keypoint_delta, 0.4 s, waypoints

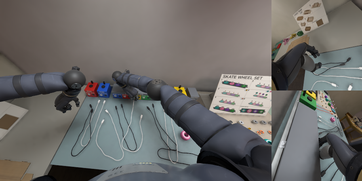R -21 592 433, 1 100 2, 89 0 -46, 3, tips 7 46 121, 26 61 127, 5 67 128, -10 43 56, -22 41 51. L -343 433 258, -2 100 6, 96 0 29, 24, tips 15 -27 124, 23 -66 125, 6 -67 125, -10 -40 66, -21 -39 60. Base. Head -7 50. Camera 641, 0 76 65, 100 0 0

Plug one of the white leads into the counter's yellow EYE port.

R501501515507500498499500502t509508497i497485495m501483494r500500500l501500500 L498504508505499499497499497t500500500i500500500m500500500r499500500l500501500 B500500500
